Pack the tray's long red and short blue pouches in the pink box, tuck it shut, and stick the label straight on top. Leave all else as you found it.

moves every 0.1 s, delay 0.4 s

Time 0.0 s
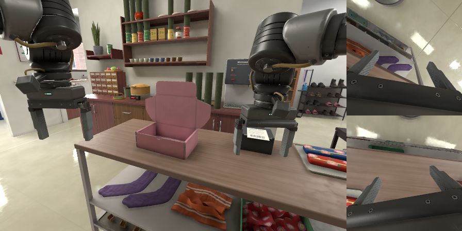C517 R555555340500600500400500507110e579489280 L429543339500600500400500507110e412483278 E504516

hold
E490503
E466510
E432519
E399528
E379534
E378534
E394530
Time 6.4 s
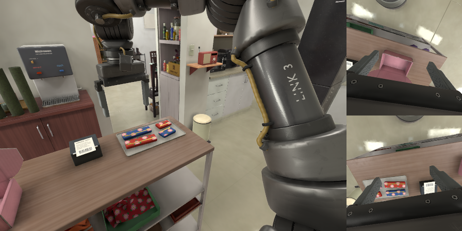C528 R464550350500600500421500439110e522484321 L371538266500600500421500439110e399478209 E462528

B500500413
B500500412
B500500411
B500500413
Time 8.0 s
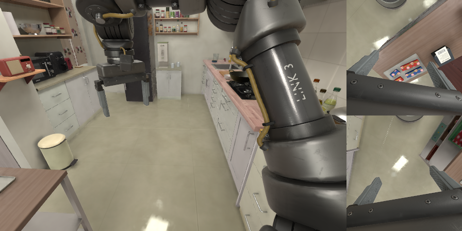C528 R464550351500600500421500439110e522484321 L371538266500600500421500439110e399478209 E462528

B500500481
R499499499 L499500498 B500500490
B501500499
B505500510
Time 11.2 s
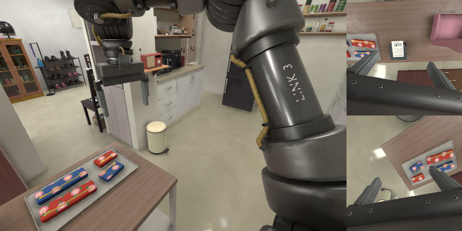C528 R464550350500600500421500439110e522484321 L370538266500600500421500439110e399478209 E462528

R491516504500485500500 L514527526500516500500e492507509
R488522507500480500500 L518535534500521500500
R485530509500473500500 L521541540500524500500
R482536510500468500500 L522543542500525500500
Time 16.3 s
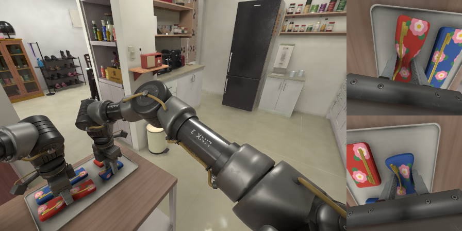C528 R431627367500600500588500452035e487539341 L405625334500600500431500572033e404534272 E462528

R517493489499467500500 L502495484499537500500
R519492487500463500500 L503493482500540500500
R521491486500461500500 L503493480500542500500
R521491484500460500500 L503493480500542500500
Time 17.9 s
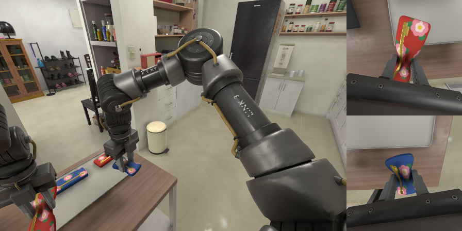C528 R457606349500600500534500594035e516512346 L409606310500600501590500544033e394508252 E462528

R519493487500464499500e518498503 L503493480500542500500
R517494488500468500500 L503493481500541500500e492493485
R513494491500474500500 L503494482499540500500
R509496492499481500500 L502495484499536499500
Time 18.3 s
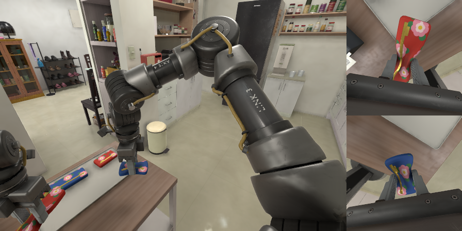C528 R465603344500600500482500598035e523507345 L410604303500600500599500490033e392504248 E462528

R506497495499488499500 L501495487500529500500
R504499498500494499500 L502496490500521500500
L502497494500514500500
R500500500500500500500
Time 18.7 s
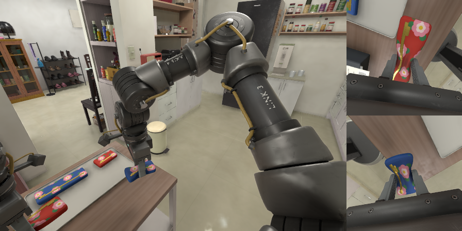C528 R470601340499600500445499584035e529506345 L411602295500600500580500441033e390501242 E462528

L500500499
L500500500500500500500
L500500500
hold
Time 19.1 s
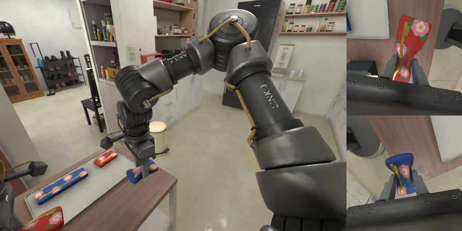C528 R472600339500600500439500579035e529505345 L412600292500600500562500422033e390499240 E462528

B500500498
B500500491
B500500481
R501500500 B500500471
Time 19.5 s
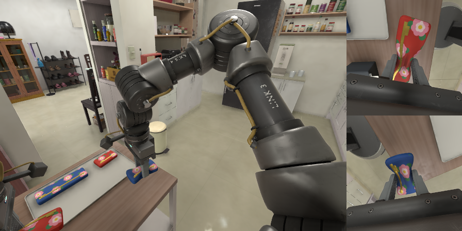C528 R472600339500600500439500579035e529505345 L412600292500600500562500421033e390499240 E462528

R503500500 B500500462
L502499501500501500500 B500500454
B500500446
B500500438
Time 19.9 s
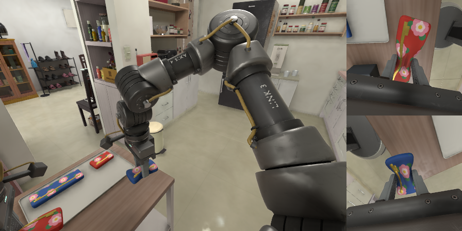C528 R472600339500600500439500579035e529505345 L412600292500600500562500421033e390499240 E462528

R501500501 B500500431
B500500426
B500500422
L501500500 B500500419
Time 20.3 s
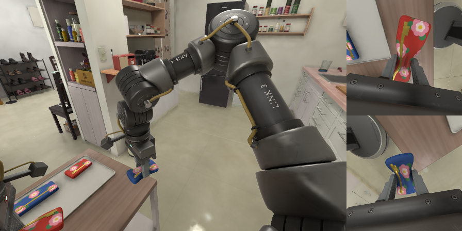C528 R472600339500600500439500579035e530505345 L412600292500600500561500421033e390499240 E462528

B500500415
B500500414
B500500413
B500500412
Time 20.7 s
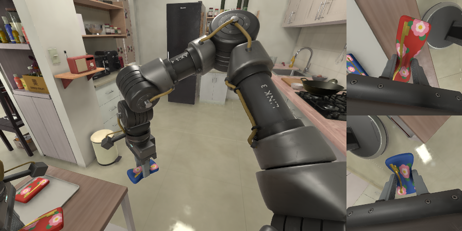C528 R472601339500600500439500579035e530505345 L412600292500600500561500421033e390499240 E462528

L501499500 B500500416
B500500417
B500500421
B500500427
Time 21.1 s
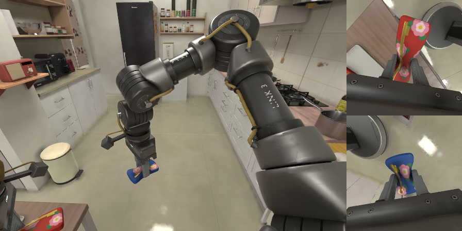C528 R472601339500600500439500579035e530505345 L412600292500600500561500421033e390499240 E462528

B500500434
L499500499 B500500439
B500500447
B500500454
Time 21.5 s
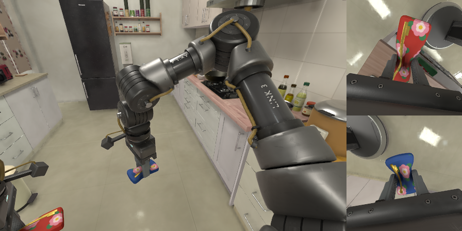C528 R472601339500600500439500579035e529505345 L412600292500600500561500421033e390499240 E462528

R499500499 B500500463
L499500499 B500500473
B500500482
R499499499 B500500491
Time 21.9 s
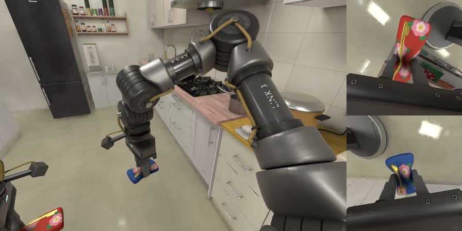C528 R472600339500600500439500579035e530505345 L412600292500600500561500421033e390499240 E462528

R498499499 L499500499 B497500498
B490500500
B481500501
L502498497 B471500501
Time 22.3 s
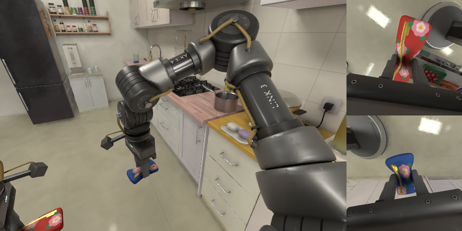C528 R472601339500600500439500579035e529505345 L412600292500600500561500421033e390499240 E462528

B463500501
B455500500
B448500500
B442500500
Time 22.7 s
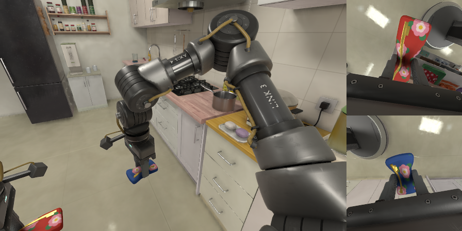C529 R472601339500600499439501579035e530505344 L412601292500600500561500421033e391499239 E462528

B436500500
B432500500
B428500500
B427500500
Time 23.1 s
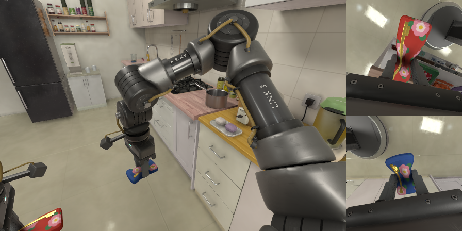C529 R472601339500600500439500579035e529505345 L412600292500600500561500421033e390499239 E462528

R500500500 B425500499
B425500499
B428500499
B429500500
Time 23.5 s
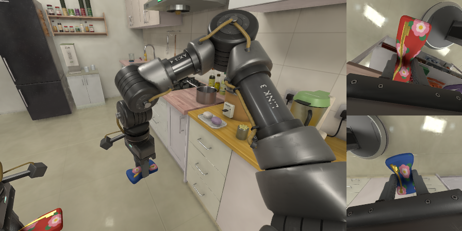C528 R472600339500600500439500579035e529505345 L412600292500600500561500421033e390499240 E462528

B433500500
B437500500
B443500500
B450500500
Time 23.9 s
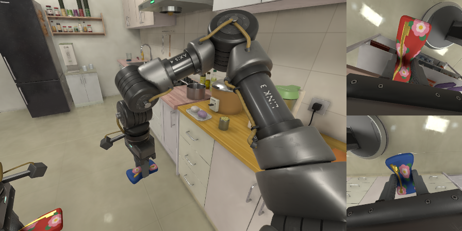C528 R472600339500600500439500579035e529505346 L412600292500600500561500421033e390499240 E462528

B457500500
B465500500
B474500500
B483500500
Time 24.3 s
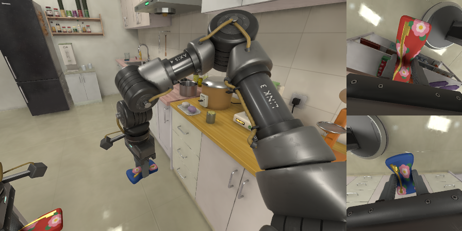C528 R472600339500600500439500579035e529505346 L412600292500600500561500421033e389499240 E462528

B491500500
B498500502
B500500508
B501500517
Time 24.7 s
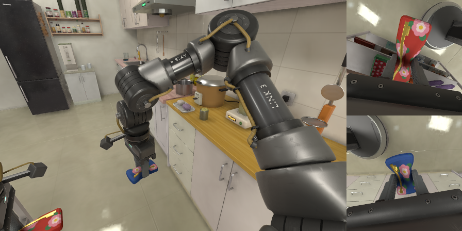C528 R472600339500600500439500579035e529505346 L412600292500600500561500421033e389499240 E462528

B500500526
L499499498500499500500 B500500534
B500500541
R499500499 B500500548
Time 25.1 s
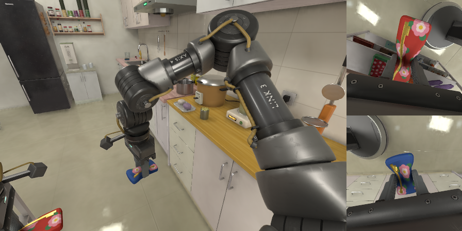C529 R472601339500600500439500579035e529505345 L412600292500600500561500421033e390499239 E462528

B500500556
R499500499500499500500 B500500561
R499499499 B500500567
L500500498 B500500571
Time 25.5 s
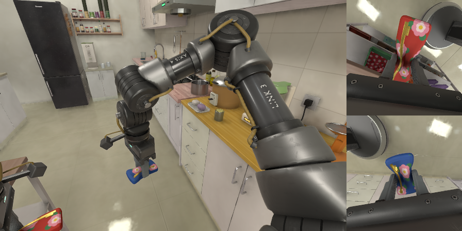C528 R472600339500600500439500579035e529505345 L411600292500600500562500421033e390499240 E462528

L500500499 B500500576
B500500579
B500500583
B500500585
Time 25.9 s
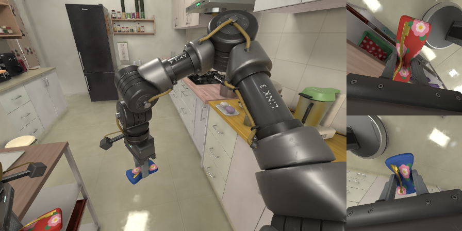C528 R471600339500600500438500579035e529505345 L411600292500600500562500421033e390499240 E462528

B500500588
L500499499 B500500589
B500500589
R499500499 B500500587
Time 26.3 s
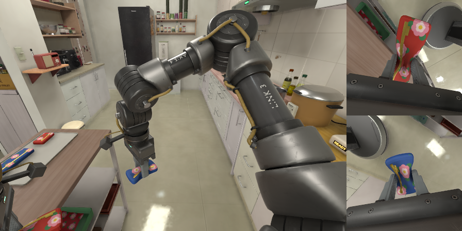C528 R471600339500600500438500579035e529505345 L411600292500600500562500421033e390499240 E462528

B500500586
B500500586
L500500499 B500500581
R501499500 B500500579
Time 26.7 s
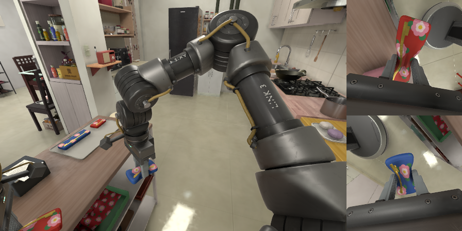C528 R471600339500600500438500579035e529505345 L411600291500600500562500421033e390499240 E462528

B500500573
B500500569
B500500562
R501500500 B500500556
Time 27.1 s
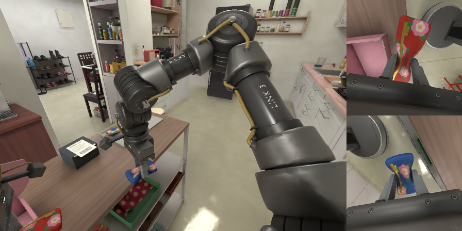C528 R471601339500600500438500579035e529505345 L411600291500600500562500421033e390499240 E462528

L501500501 B500500550
B500500543
B500500536
R501500500 B500500528
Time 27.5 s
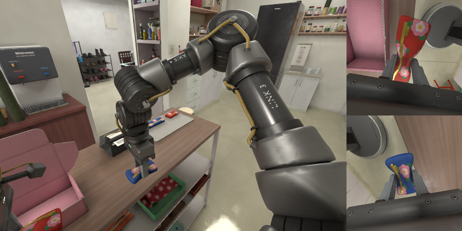C528 R471600339500600500438500579035e529505345 L411600291500600500562500421033e390499240 E462528

B500500520
L501499500 B500500512
R502500501500501500500 L501499501
hold
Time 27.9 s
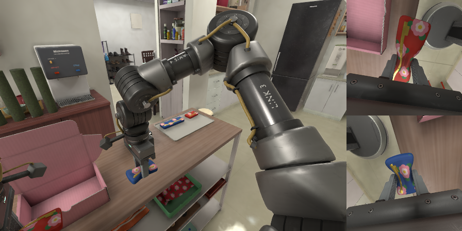C528 R471601339500600500438500579035e529505345 L412600292500600500562500421033e390499240 E462528

hold
hold
R500499499
hold
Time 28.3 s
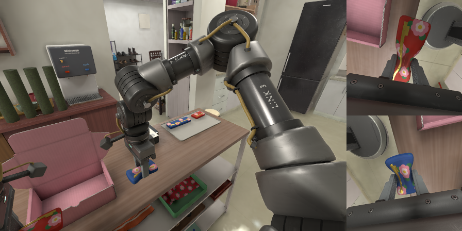C528 R472601339500600500439500579035e529505345 L412600292500600500562500421033e390499240 E462528

hold
R500500500 L501500500
hold
hold
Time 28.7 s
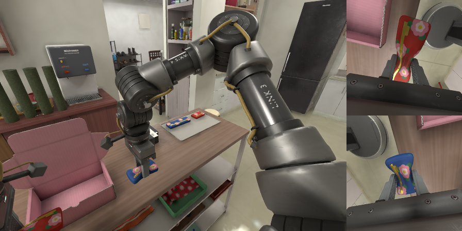C528 R472600339500600500439500579035e529505345 L412600292500600500562500421033e390499240 E462528

hold
L500502511
L501505525500501500500
L501509543
L501511554500501500500
L501512561500501500500
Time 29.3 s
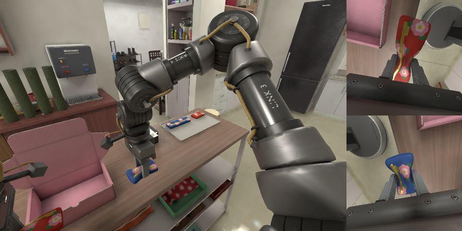C528 R472600339500600500439500579035e529505345 L412600292500600500562500421033e390499241 E462528

L501512561500502500500e527532544
L501515560e527539544
L501521556501502501500e525547542
L500536540501501501500e515550533
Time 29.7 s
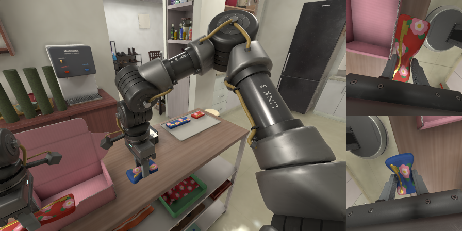C528 R472600339500600500439500579035e529505345 L412604308500600500561499421033e398507254 E462528

L500550522e503551524
L499553506e493545514
L499545500501500500531
L500532499
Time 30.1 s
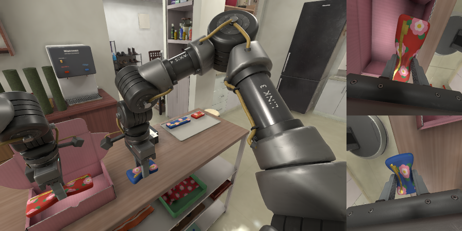C528 R472601339500600500439500579035e529505345 L413610330500600499559499419033e407523270 E462528

L501521500
L501511500
hold
hold
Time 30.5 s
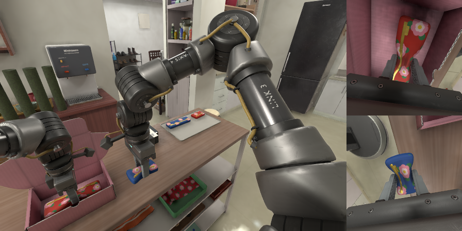C528 R472600339500600500439500579035e529505345 L413628333500600500559500419040e405537274 E462528

L499498499
L500488500
R498500500 L500474500
R488501499 L500457500
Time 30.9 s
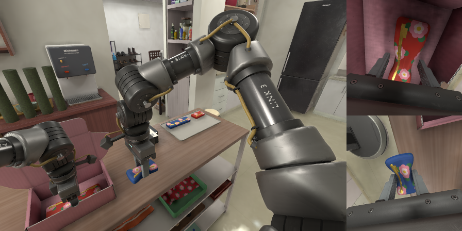C528 R472600339500600500439500579035e529505345 L413632333500600500559500419064e405539274 E462528

R475502497 L498446498500500500494
R458503495500501500500 L489446491502500497500
R445505494 L477454481504500494486
R437506494 L465463473506500490500
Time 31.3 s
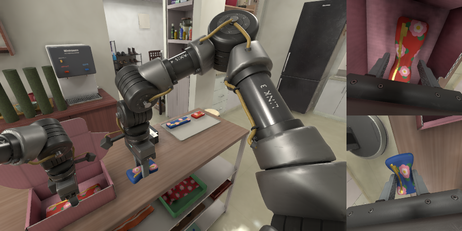C528 R471600339500600500439500579035e528505345 L413627333500600500559500419064e405533273 E462528

R435506493 L459469468508500489492
R436506493501501500500 L458473466508500488500
R438506494 L460473466508500488492
R439506494 L460473467508500488500
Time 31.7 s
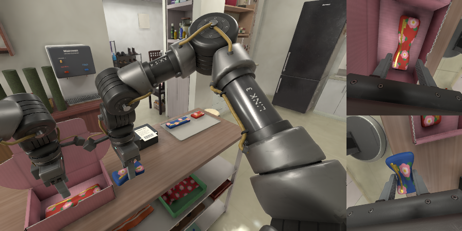C528 R455602337500600499440501580035e510509341 L407607329504600504559500419050e394521262 E462528

R441505495500501501500 L458473470508500489494
R449504495 L453475481507500490500
R462503497 L449478495505500492500
R479502500501501501500 L450485516503500495500
